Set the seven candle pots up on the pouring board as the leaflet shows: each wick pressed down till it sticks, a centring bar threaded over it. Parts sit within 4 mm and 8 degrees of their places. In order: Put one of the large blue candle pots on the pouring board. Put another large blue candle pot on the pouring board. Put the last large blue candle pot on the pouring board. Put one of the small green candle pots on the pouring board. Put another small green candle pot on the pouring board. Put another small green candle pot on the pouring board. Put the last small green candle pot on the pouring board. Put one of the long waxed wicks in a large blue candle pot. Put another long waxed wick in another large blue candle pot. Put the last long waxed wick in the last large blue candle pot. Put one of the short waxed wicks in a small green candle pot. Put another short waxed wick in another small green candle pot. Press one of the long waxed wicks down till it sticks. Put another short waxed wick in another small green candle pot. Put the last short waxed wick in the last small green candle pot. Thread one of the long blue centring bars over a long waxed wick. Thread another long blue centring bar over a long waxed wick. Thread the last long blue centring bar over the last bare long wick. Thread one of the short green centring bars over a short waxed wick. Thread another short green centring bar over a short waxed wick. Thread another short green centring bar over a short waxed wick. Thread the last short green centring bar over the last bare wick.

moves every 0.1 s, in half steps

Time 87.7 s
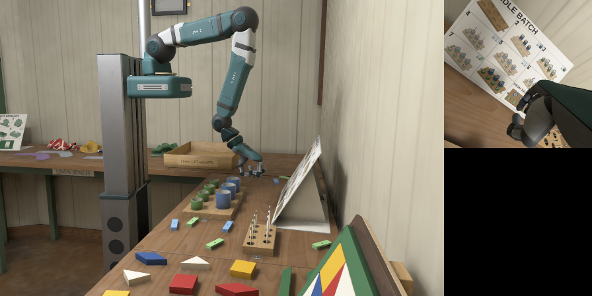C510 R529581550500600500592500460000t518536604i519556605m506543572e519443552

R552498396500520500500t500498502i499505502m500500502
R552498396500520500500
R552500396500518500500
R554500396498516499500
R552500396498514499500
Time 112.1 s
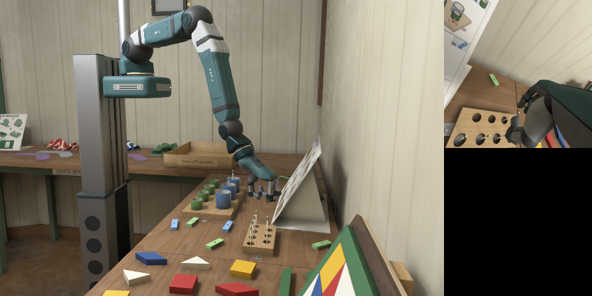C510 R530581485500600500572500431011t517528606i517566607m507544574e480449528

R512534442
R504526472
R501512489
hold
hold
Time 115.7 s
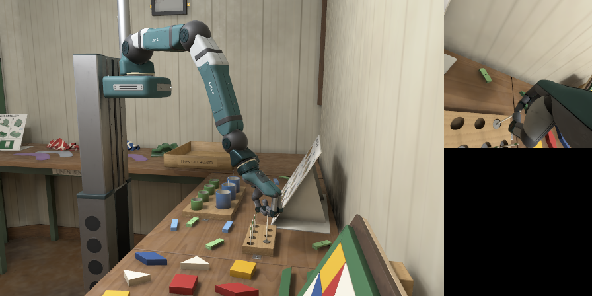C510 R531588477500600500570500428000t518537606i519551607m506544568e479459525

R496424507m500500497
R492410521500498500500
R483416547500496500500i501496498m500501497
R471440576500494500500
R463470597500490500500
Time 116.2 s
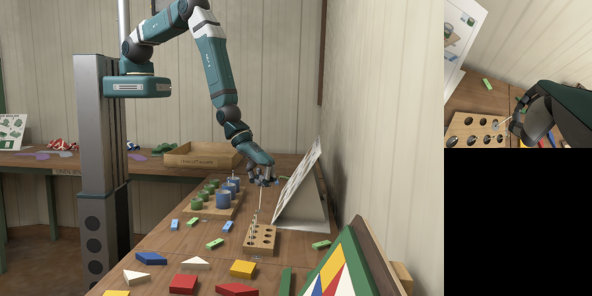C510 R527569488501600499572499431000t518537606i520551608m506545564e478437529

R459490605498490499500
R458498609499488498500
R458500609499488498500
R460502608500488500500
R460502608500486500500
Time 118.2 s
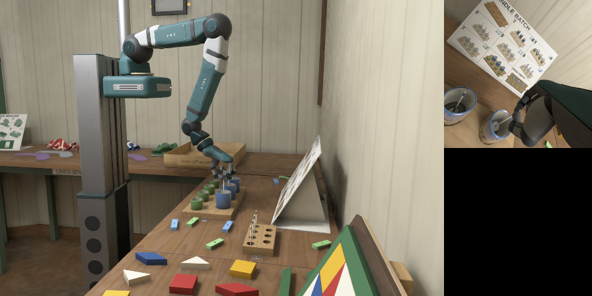C510 R502585552506600497591493459000t518537606i520551608m506545564e496448551

R498562501500500500500
R498538501
R500516500
hold
hold
R500504500t501506498i501495497
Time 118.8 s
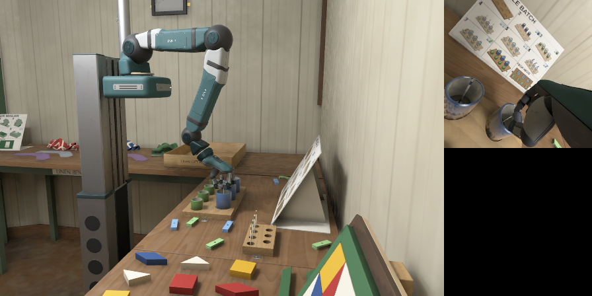C510 R502592552506600497591493459000t518537606i520551607m506545564e497458551

R500506500t501507497i501493496
R500508500m500500499
hold
R500506500
hold
hold
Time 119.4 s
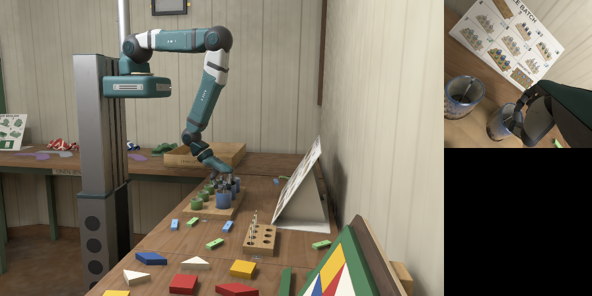C510 R502593553506600497591493459000t518537606i520550607m506545563e497458551

hold
Rt501504498i500496498
Rt500501500i500499500
Rt500498500i500502500
Rt500495501i500504500
Rt500489500i500514500m500499503
Rt500489501i498515500m500500506
Rt500495500i498510500m500499507
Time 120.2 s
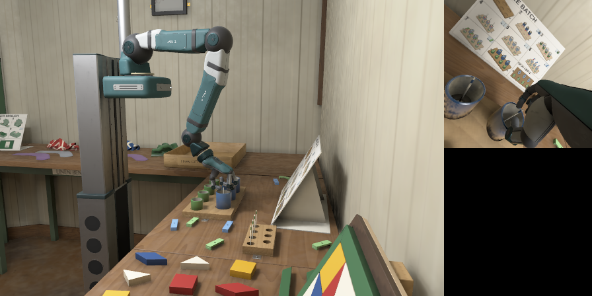C510 R502593552506600497591493459013t517526607i519565607m506544567e497459551

Rt500501500i498503500m500500506
R500488500m500500505
R500466500i499499500
R505448488500502500500m500500502
R518440469500506500500
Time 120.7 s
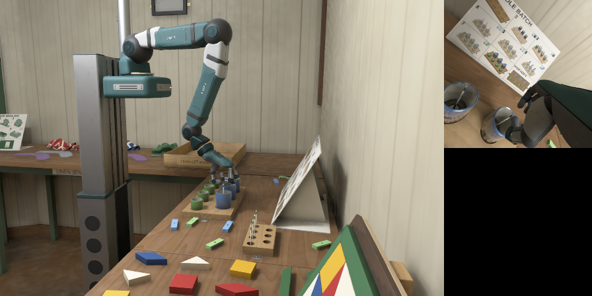C510 R502586551506600497591493458011t517528607i518566607m506544574e496453550

R531450443501512502500
R544470418503516503500
R552488403503518503500
R554496398501516504500
R552498396501514504500
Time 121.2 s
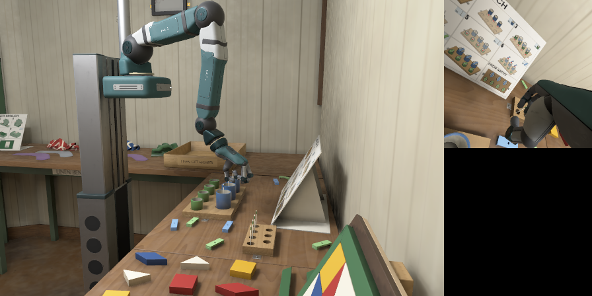C510 R514580529503600498584496446011t517528607i518565607m506544574e489441542

R552500396501514504500
R551510399503514503500
R548528404503512503500
R537546424501508502500
R521560452500504500500
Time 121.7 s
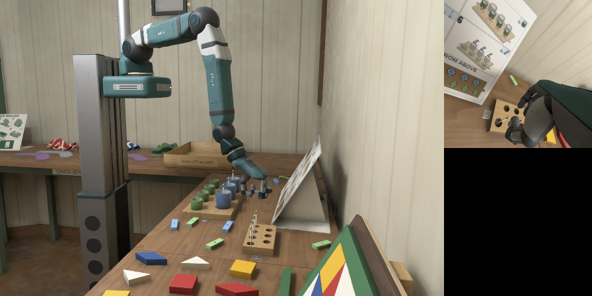C510 R526587507500600500578500438011t517528607i518565607m506544574e485447534

R508552479
R500528494
hold
R498500501500500500500
hold
hold
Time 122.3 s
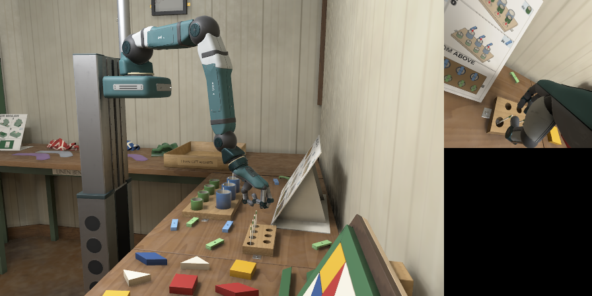C510 R527592505500600500578500438011t517528607i518565607m506544574e486454533

R500518500t500502499i500498499
R500536500t501508497i501492497m500500498
R500540500t500503499i500497499m499500500
R500528500t501510496i502491496m500500498
R498516501t500499501i500499501m500500501
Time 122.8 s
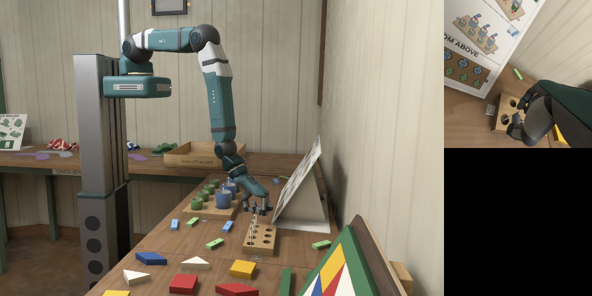C510 R527599505500600500578500438002t518535604i519560605m506543573e486461533

Rt501504499i501494499m500500499
Rt500494503i499505503m500500502
hold
Rt499502502i500498502
Rt499504501i500496501
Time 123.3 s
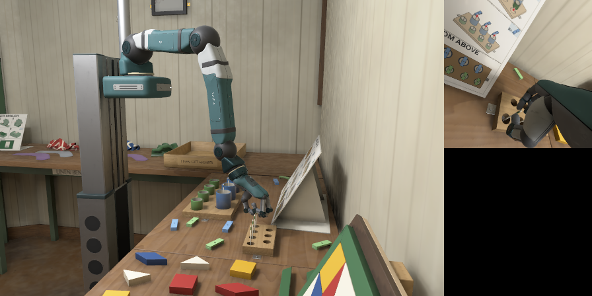C510 R527600505500600500578500438004t518533607i518560608m506543574e486461533

Ri500495500
Rt500503500i500495500
hold
Ri500496500
Rt500498499i500499499
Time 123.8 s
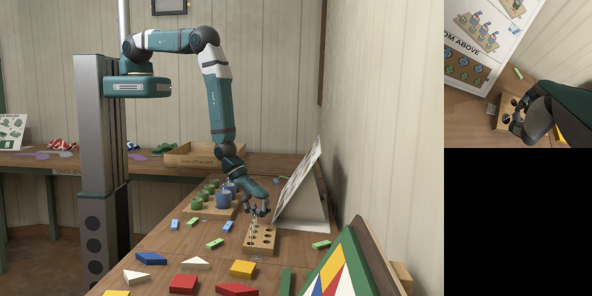C510 R527600505500600500578500438000t517538607i519553608m506543574e486461533

Rt501500498i501498498m500500499
Rt501502498i501497498m500500497
Rt500504498
Ri500497499m500500497
Rm500500497
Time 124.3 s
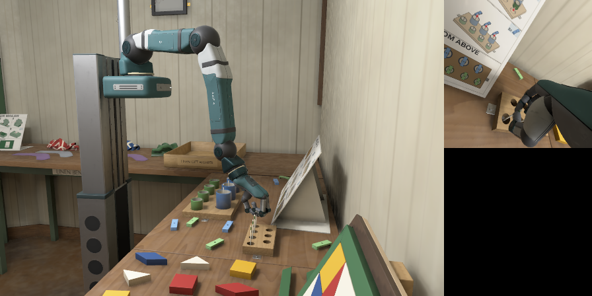C510 R527600505500600500578500438000t518538606i519552607m506543571e486461533

Rm500500497
R500496500m500500497
R500482500t501503499m500500497
R502464499
R502444499i501497499m500500497
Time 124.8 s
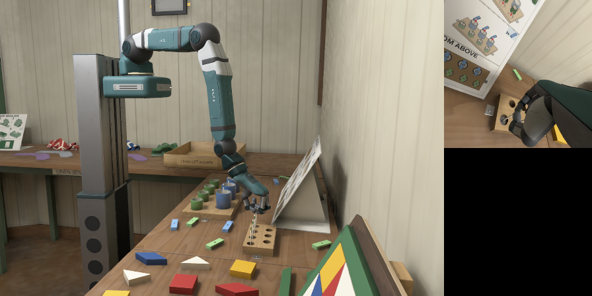C510 R527596505500600500578500438000t518538606i519552607m506544566e486458533

R500430500
R499410502
R497396509500498500500
R489404539500494500500
R478428572500490500500
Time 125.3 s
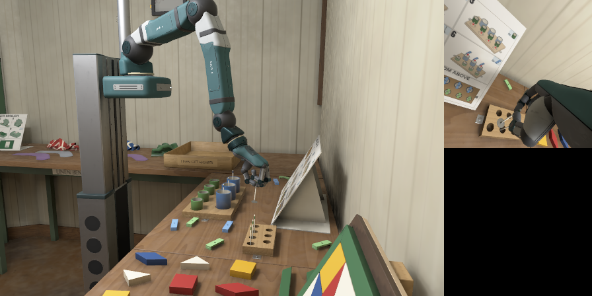C510 R526574508501600499579499439000t518538606i520552608m506544564e484436536

R471458597500486500500
R469482610500484500500
R468498614499482498500
R468500614499480498500
R467500617500478500500
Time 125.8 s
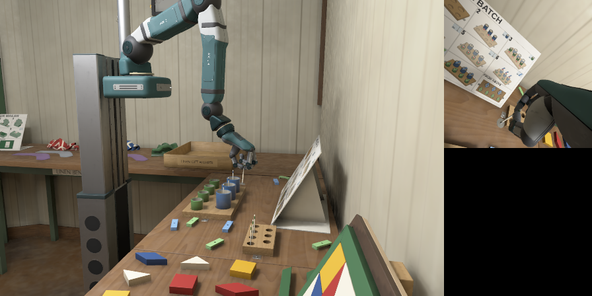C510 R517568534502600498587498451000t518538606i520552608m506544564e487428547

R467500617500478500500
R469502616501476498500
R469502616501474498500i500496498m500501500
R469502616499470498500
R467502619500468500500
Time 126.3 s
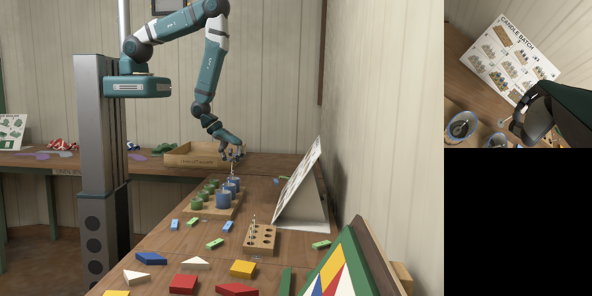C510 R509568563504600498596496472000t518538606i519551608m506544564e495430563

R467502619502466499500
R467500617501466498500
R467500617501464498500
R465502617502462499500
R467504617502460499500
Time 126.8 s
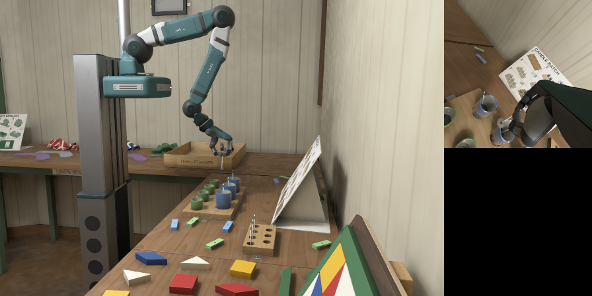C510 R500568592505600500600495503000t518538606i519551608m507544564e500434588

R467510612501460498500
R469532604501462498500
R474554592502468499500
R483570560502480499500
R494568527502490499500
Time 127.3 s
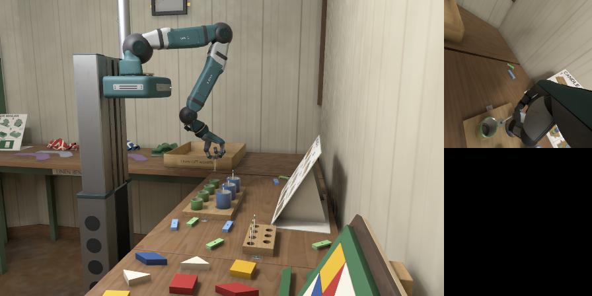C510 R493578615506600502595494532000t518538606i519551608m507544564e499446613

R498546507
R499518502
hold
hold
R498526501
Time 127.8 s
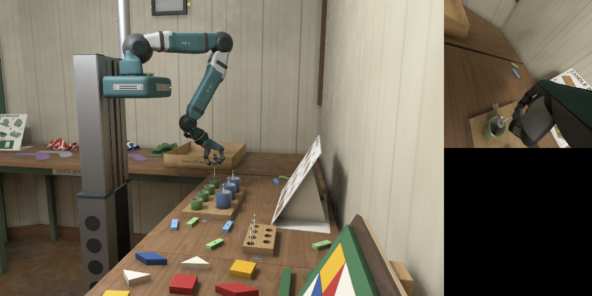C510 R493584616506600502594494533000t518538606i519551608m507544564e499453614

R498550499502500499500
R498560499
R500554500
R500540500
R500526500
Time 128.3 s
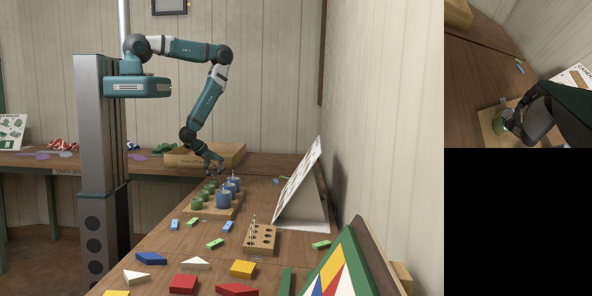C510 R493597616506600503594493533000t518538606i519551608m507544564e499466614

R499512498
hold
R500500500
hold
R500502500t501504499i501496497
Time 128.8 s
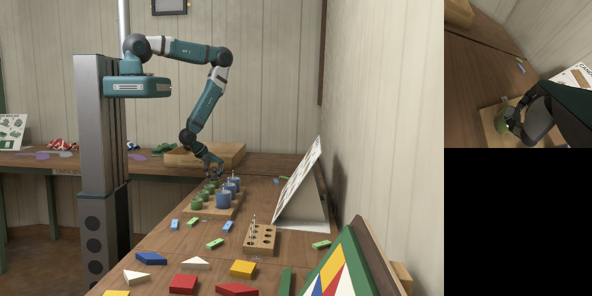C510 R493598616506600503594493533000t518538606i519551608m507544564e499468614

Rt501507497i502493495
R500504500m500501499
R500506500
R500508500
R499506498500500500500
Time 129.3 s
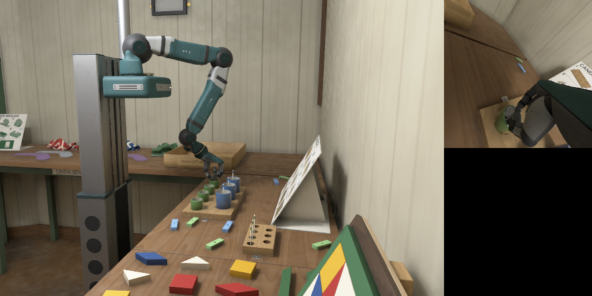C510 R493599616506600503594493533000t518538606i519551607m507545563e499468615

hold
R500504500
R500504500
Rt501505498i501495498
Rt500502499i500498499
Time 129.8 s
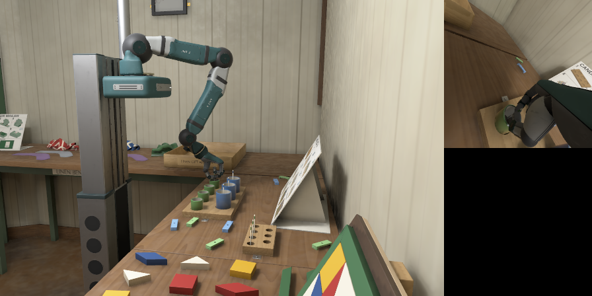C510 R493599616506600503594493533000t518538606i520551607m507545563e499468615

Rt500499500i500501500
Rt500497500i500503500
Rt500494501i499505500
Rt500489501i498515500m500499505
Rt500492501i498512501m500500506
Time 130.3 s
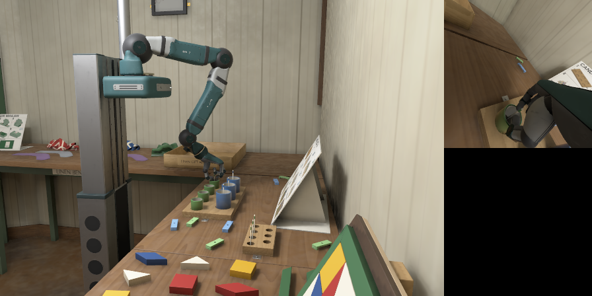C510 R493599616506600503594493533009t517529607i518562607m507544566e499469615

Rt500497500m500498508
R500496500m500500505
R500478500m500499504
R501456496m500500503
R505436482500506500500
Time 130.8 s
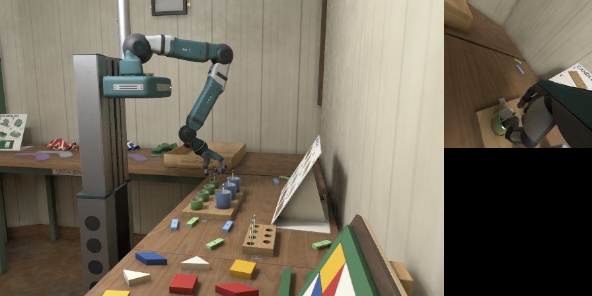C510 R493593616507600502594493532012t517528607i517566608m507543574e500465614

R509432462500514500500
R519448432500526500500
R526470408501534502500
R529488395499538502500
R529496389499540502500
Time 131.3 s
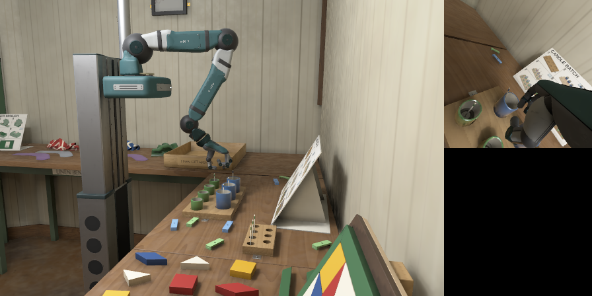C510 R498584596506600501600494507012t517528607i517566608m507544574e504453595

R528500387499540502500
R530500384499538502500
R530498384498536501500
R530500384498536501500
R529500382499534502500
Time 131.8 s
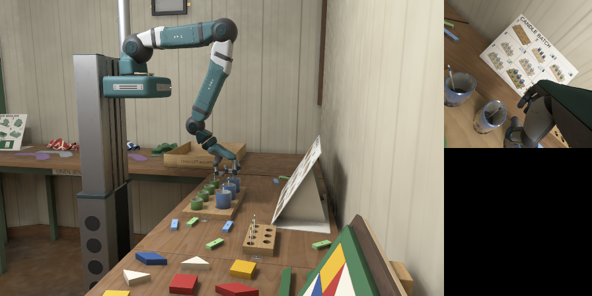C510 R506584568504600500596496474012t517528607i517566608m507544574e501449567

R530500384499532502500
R528498385499528502500
R528498385499526502500
R527498383500526500500
R527500383500524500500
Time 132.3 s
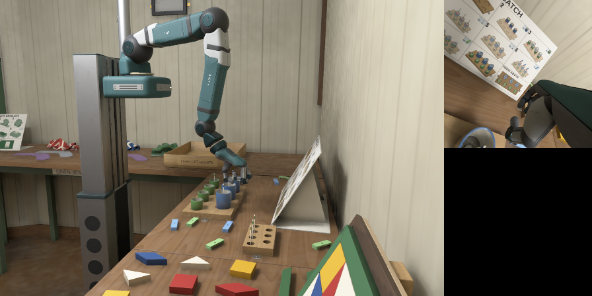C510 R513584539503600499587497451012t517528607i517566608m507544574e493444547

R528500385501522502500
R528498385501520502500
R528498385501518502500
R528500385499516502500
R526508387501514502500
